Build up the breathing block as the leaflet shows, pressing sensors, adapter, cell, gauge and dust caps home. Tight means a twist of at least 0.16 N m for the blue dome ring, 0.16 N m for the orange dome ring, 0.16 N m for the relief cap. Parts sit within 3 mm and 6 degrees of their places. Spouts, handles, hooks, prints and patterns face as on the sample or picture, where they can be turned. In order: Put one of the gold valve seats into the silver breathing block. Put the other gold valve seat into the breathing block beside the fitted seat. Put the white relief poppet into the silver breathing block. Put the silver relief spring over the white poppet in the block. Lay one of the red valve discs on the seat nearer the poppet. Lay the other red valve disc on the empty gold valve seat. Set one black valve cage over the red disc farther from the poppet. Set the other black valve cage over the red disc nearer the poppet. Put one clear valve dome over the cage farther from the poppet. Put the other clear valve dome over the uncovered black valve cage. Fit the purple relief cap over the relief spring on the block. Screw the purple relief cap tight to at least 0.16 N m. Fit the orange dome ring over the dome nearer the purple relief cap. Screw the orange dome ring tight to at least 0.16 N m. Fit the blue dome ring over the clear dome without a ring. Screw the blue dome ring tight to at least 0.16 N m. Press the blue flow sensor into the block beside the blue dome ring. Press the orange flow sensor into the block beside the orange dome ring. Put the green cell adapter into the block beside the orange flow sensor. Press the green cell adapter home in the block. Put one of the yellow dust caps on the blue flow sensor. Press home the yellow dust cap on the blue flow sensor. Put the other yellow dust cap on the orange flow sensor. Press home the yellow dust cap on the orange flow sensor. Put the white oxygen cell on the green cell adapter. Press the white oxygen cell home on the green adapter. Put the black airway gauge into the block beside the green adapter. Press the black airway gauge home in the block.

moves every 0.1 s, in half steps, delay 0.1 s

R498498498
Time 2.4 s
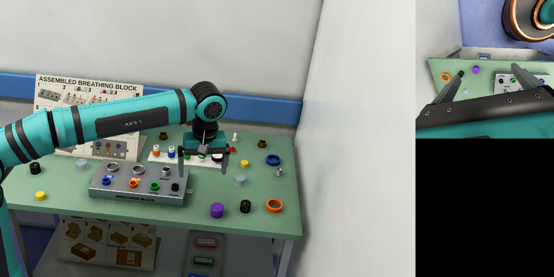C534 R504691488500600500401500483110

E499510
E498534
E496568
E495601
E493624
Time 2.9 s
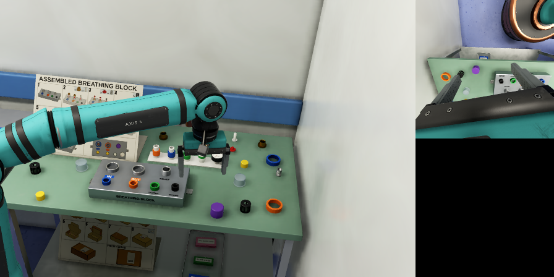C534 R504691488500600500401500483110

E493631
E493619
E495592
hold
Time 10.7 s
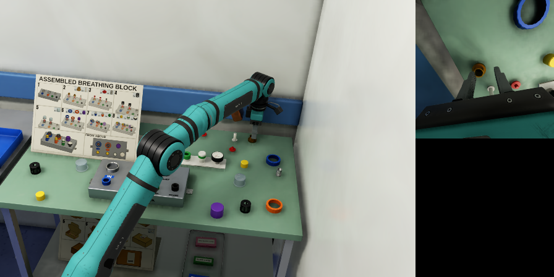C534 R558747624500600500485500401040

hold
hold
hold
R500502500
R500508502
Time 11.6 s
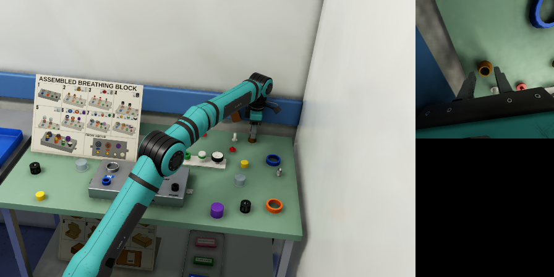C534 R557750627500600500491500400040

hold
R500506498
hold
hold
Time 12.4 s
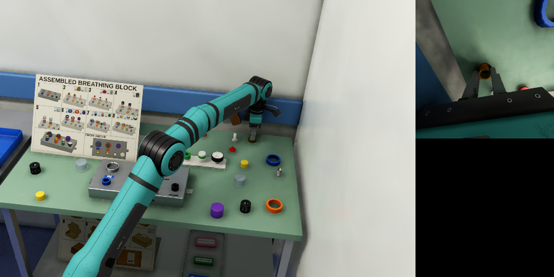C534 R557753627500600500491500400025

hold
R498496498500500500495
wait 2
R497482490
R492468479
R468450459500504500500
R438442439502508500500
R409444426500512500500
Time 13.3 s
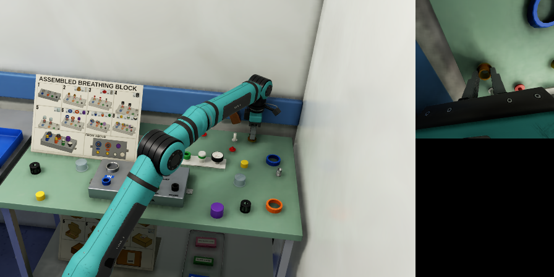C534 R556750625500600500491500400025

R391448421500512500500
R382458422500514500500
R376466423500514500500
R370470426500514500500
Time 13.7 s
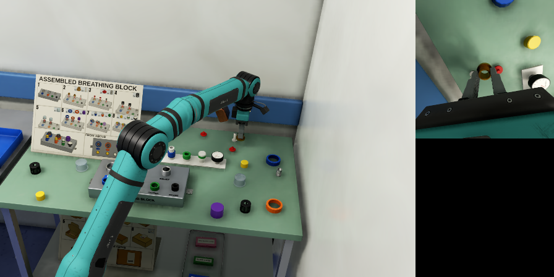C534 R541742613500600500484500401025

R369472426500514500500
R369474427500514502500
R367478429500514502500
R367480429500514502500
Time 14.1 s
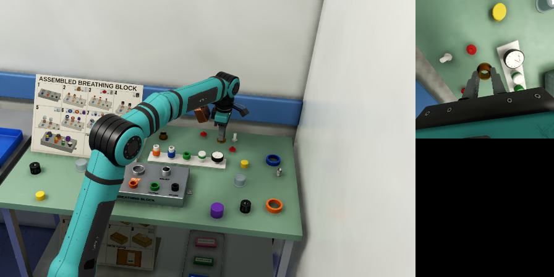C534 R520738602501600500476500403025

R368482432500514500500
R366482432500516500500
R366482432498516501500
R366484433499516503500
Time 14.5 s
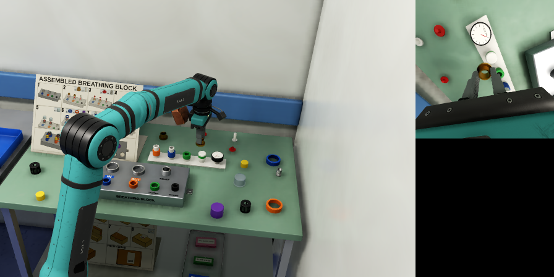C534 R499735591501600500469501405025

R366486433501514502500
R367488433501514502500
R365490434500514500500
R365492434500514500500
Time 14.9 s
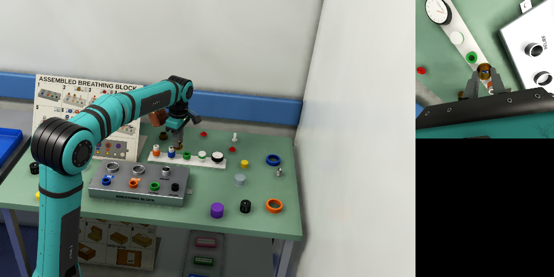C534 R478734581500600500461500408025

R365492434500514500500
R364494434501514502500
R365494436501514502500
R365498436499516503500
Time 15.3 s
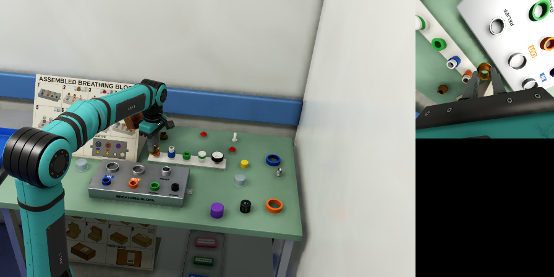C534 R457733570501600500454501411025

R365500437498516501500
R374504441500514500500
R389508448501512502500
R416512461501508502500
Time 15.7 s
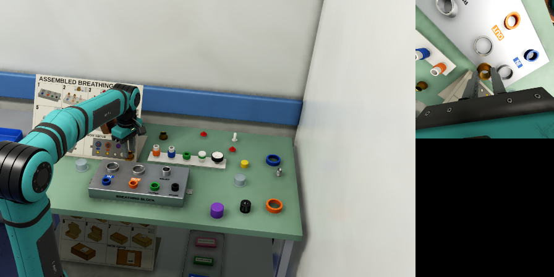C534 R436733561501600500446500416025

R444514473
R470508484
R484504491500502500500
hold
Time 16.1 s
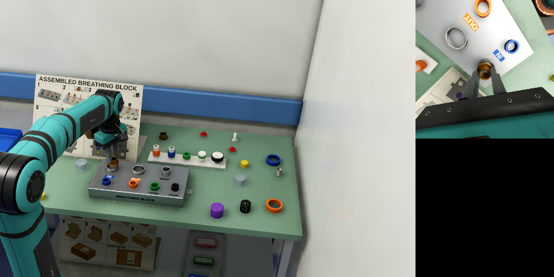C534 R424736556500600500443500418025

R499498498
hold
hold
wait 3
R500498500
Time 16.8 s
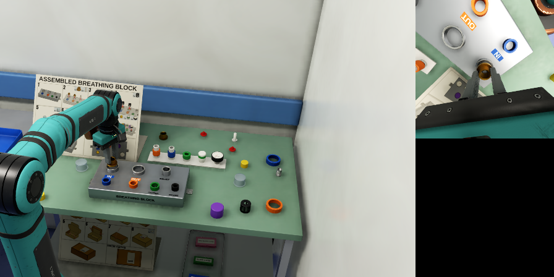C534 R424736555500600500443500418025

hold
hold
R499504498
R499510498
R500516500
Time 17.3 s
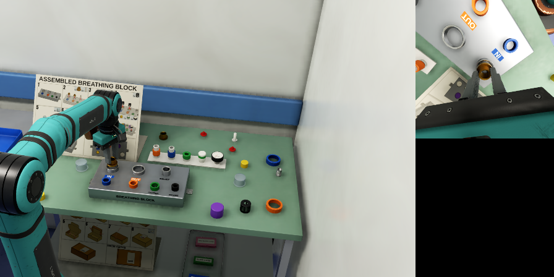C534 R424736556500600500443500418025

R500520500
R500522500
R500520497
R500516497
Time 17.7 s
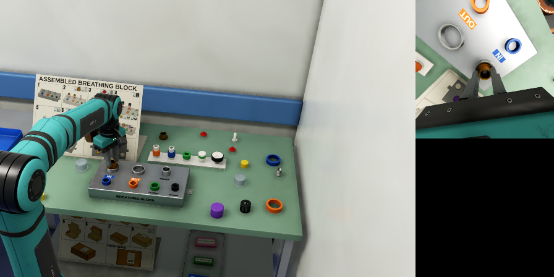C534 R424740556500600500443500418025

hold
R499504498
hold
hold
R499500498500500500513
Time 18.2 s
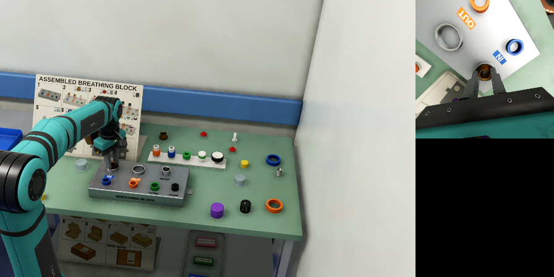C534 R424742556500600500443500418025

hold
hold
hold
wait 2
R500480497
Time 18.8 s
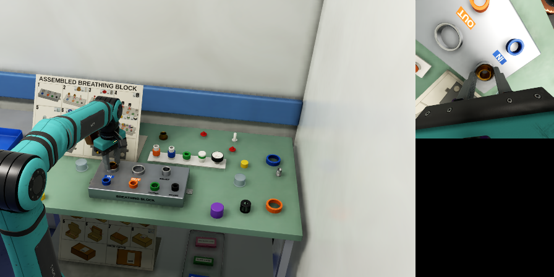C534 R424742556500600500443500418038

R504462495
R524438488501500502500
R549424480501502502503
R579416477502506503500
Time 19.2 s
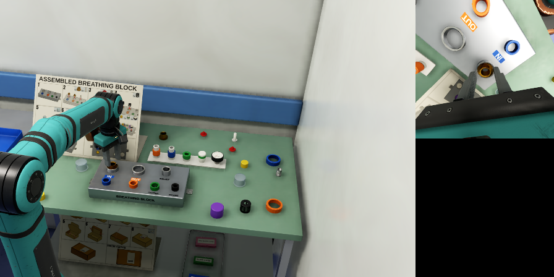C534 R426736555500600500443500418040

R601414483503510505500
R616420498506514508500
R626430516507518510500
R631448536510520513500
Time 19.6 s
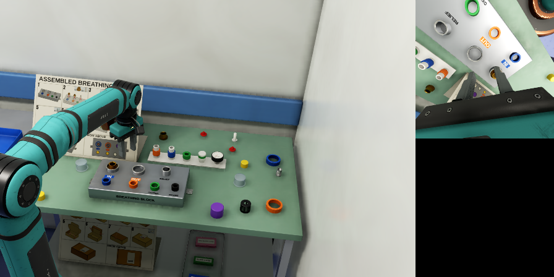C534 R441723553497600503438500421041

R629464555510522512500
R625482572512522511500
R618494588512522510500
R606510601511518509500
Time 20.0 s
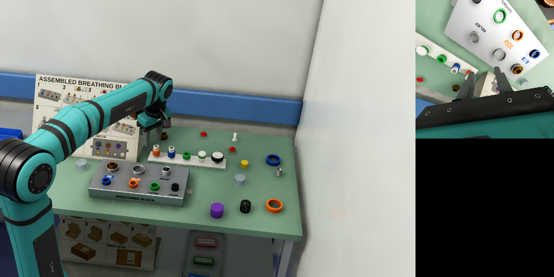C534 R462717562490599509429499429041

R595520612509516506500
R579534621507510504500
R563544625
R541552627
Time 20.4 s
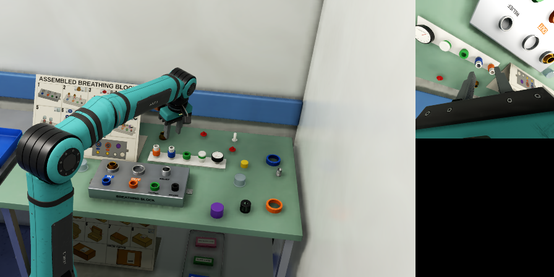C534 R477721580487598514424499435041

R522560629
R498564629
R478568625
R455570619
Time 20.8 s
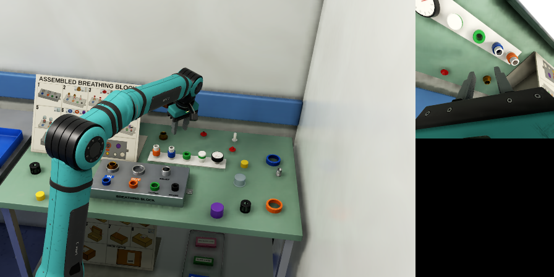C534 R481731601487598515424499436041

R437568609
R424562593
R423552576
R434540554
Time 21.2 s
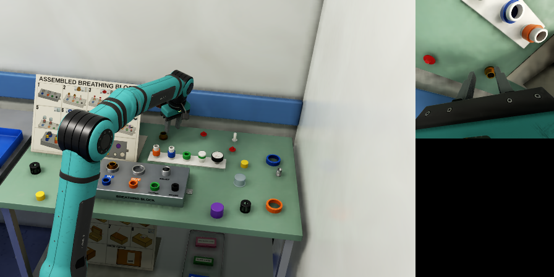C534 R471742619487598515424500436041

R448528534
R469516518
hold
hold
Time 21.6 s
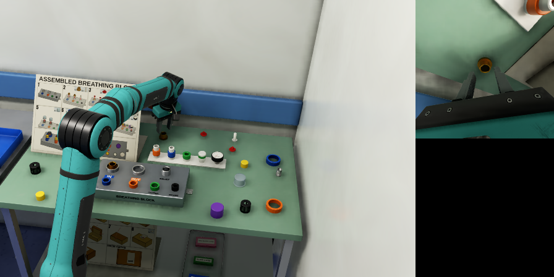C534 R463747625487598515424500435041

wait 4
R497494497
hold
hold
hold
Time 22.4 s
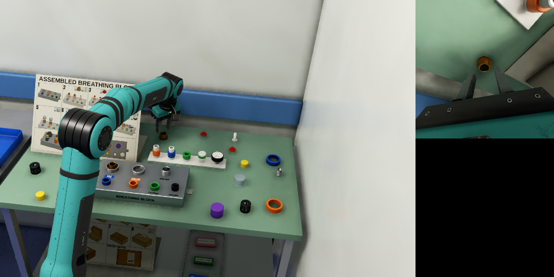C534 R463747625487598515424500435041

hold
R500504497
R501510496
R501518496
R500520497
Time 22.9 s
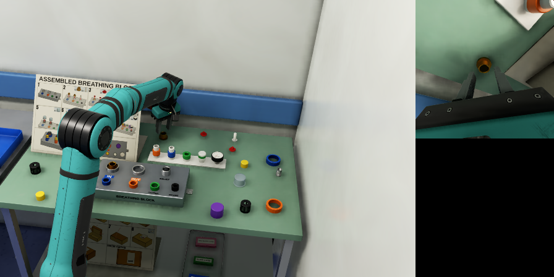C534 R463748625487598515424500436041

R498520499
R498516499
R497510497
R497506497
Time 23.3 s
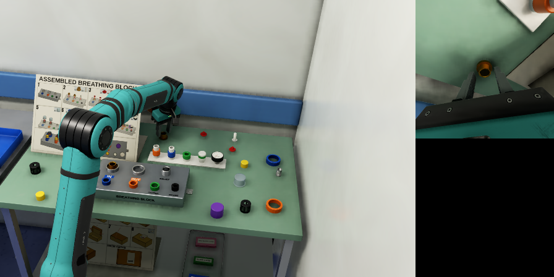C534 R463752625487598515424500436041

hold
hold
R500496497500500500480
R500496497
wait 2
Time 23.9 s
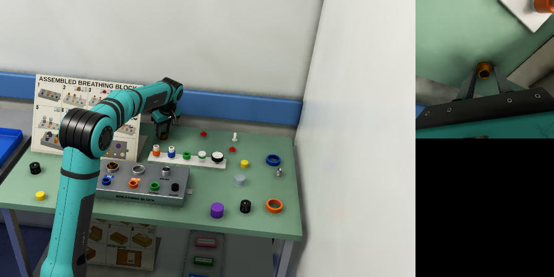C534 R463753624487598515424500436041

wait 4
R498496499500500500495
hold
hold
R508488496
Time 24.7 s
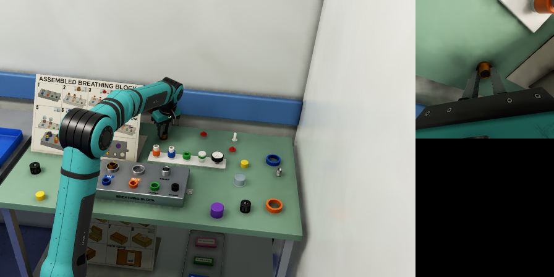C534 R463753625487598515424500436025

R521476491
R545456475
R562440458500498500500
R565428432500496500500
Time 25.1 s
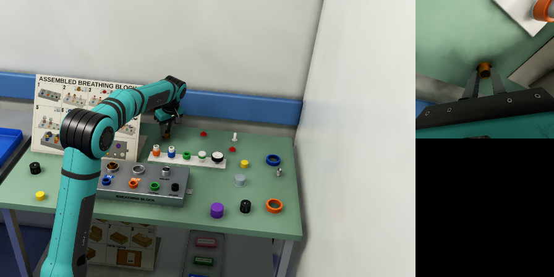C534 R467749623487598515424500435025

R555426410500492500500
R529432390500490500500
R503440378501488498500
R479452371499488499500
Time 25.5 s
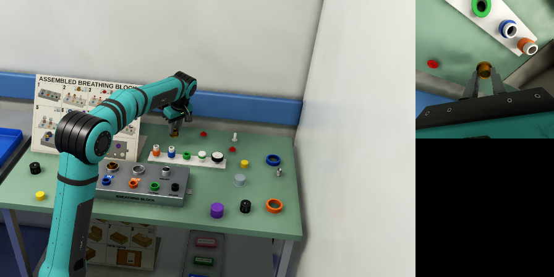C534 R475738609486598515426500432025

R463462370499486499500
R450470371499486499500
R441478373500486500500
R434484375500486500500
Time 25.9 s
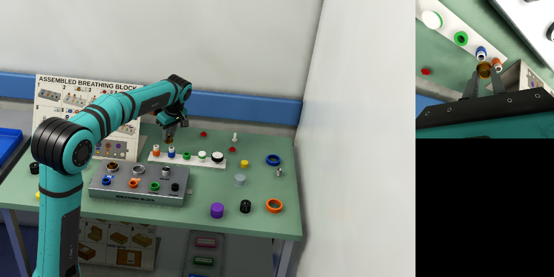C534 R470733589486598514432500427025

R427490377499486501500
R424496381499486501500
R421500383498486501500
R425508393500488500500
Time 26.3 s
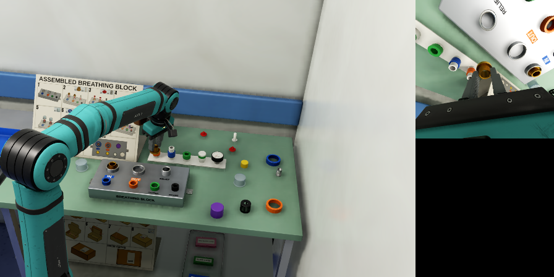C534 R458731569484598513437500422025

R433514408500490500500
R449518433
R466518458498496501500
R482512478
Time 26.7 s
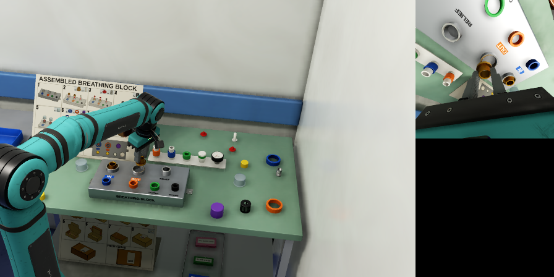C534 R448734556484598512442500419025

R492506489500498500500
hold
hold
hold
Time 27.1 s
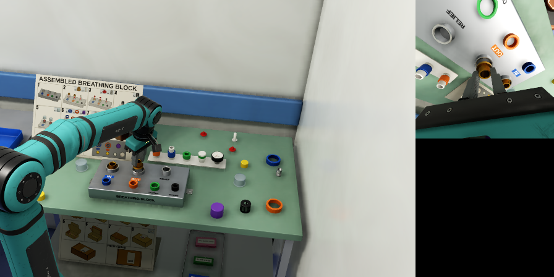C534 R447735554483598512442500418025

hold
R500504500
R500510500
R499516498
R499518498
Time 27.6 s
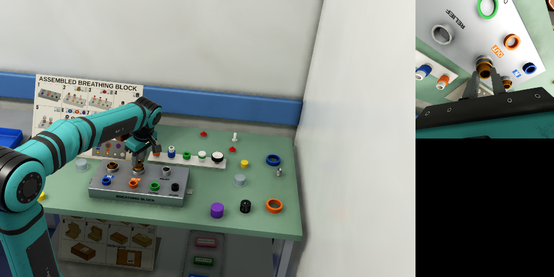C534 R447737554483598512442500418025

R499520498
R499520498
R499516498
R499510498
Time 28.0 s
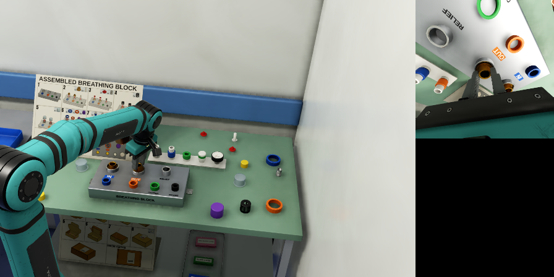C534 R447740554483598512442500418025

hold
hold
hold
R500498497500500500513
hold
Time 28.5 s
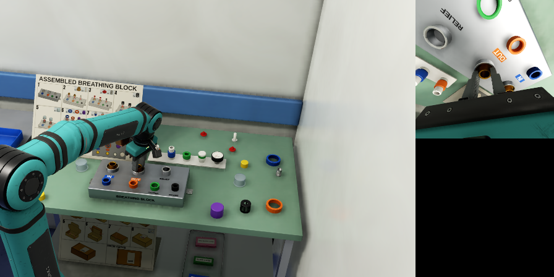C534 R447741554484598512442500418025

hold
hold
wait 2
R498482497
R500466500
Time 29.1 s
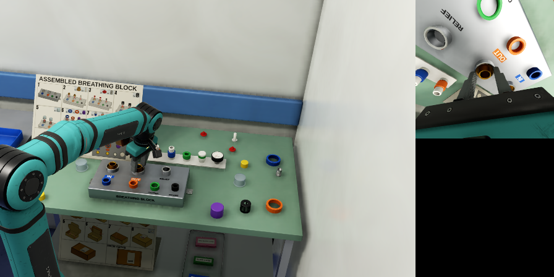C534 R447741554483598511442500418038

R509450506
R524444517499498498494
R552452539498496497500
R578462563497494495500
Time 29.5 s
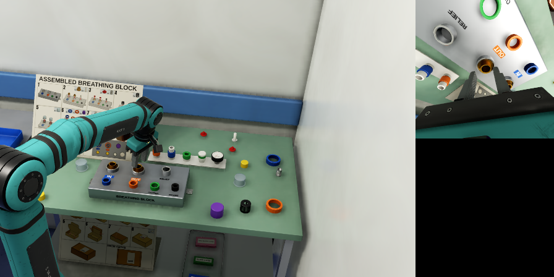C534 R448735555484598511443500418032

R598478578497492495500
R608488584497490495500
R611496585497490495500
R613500587496490493500
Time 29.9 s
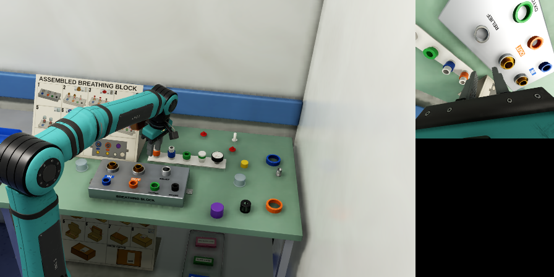C534 R462731566485599509446500416032

R610504587497490492500
R611508587498490492500
R610510586498492492500
R611512587498492492500
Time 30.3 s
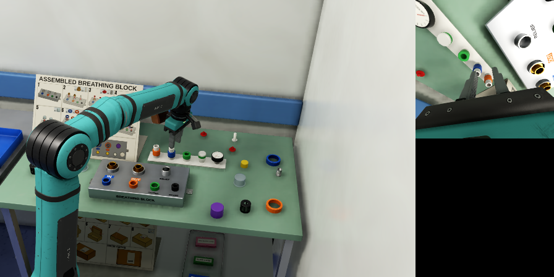C534 R480731580488599506451499413032

R612512587498492492500
R613514587498490492500
R611516587496490493500
R611518587496490493500
